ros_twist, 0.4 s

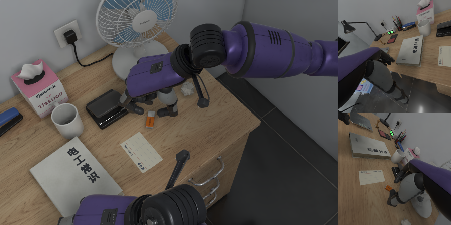R 740 -417 782, 2 0 -100, 100 2 2, 19, tips 30 50 196, 29 114 198, 11 76 130, -17 70 116, -37 68 104. L 763 -36 839, 0 0 -100, -100 0 0, 168, tips 26 18 216, 37 -182 218, 7 -183 219, -22 -184 213, -49 -181 180. Camera 582 165 1744, 9 -52 -85, -99 -13 -3

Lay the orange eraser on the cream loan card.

right_twist: {linear: {x: 0.007, y: 0.009, z: -0.087}, angular: {x: 0.02, y: -0.01, z: -0.02}}
right_gripper: {position: 0.019}
right_thumb: {thumb_x: 0.000, thumb_y: 0.000, thumb_z: 0.000}
right_index: {index_x: 0.000, index_y: 0.000, index_z: 0.000}
right_middle: {middle_x: 0.000, middle_y: 0.000, middle_z: 0.000}
right_ring: {ring_x: 0.000, ring_y: 0.000, ring_z: 0.000}
right_little: {little_x: 0.000, little_y: 0.000, little_z: 0.000}
left_twist: {linear: {x: 0.000, y: 0.000, z: 0.000}, angular: {x: 0.00, y: 0.00, z: 0.00}}
left_gripper: {position: 0.168}
left_thumb: {thumb_x: 0.000, thumb_y: 0.000, thumb_z: 0.000}
left_index: {index_x: 0.000, index_y: 0.000, index_z: 0.000}
left_middle: {middle_x: 0.000, middle_y: 0.000, middle_z: 0.000}
left_ring: {ring_x: 0.000, ring_y: 0.000, ring_z: 0.000}
left_little: {little_x: 0.000, little_y: 0.000, little_z: 0.000}
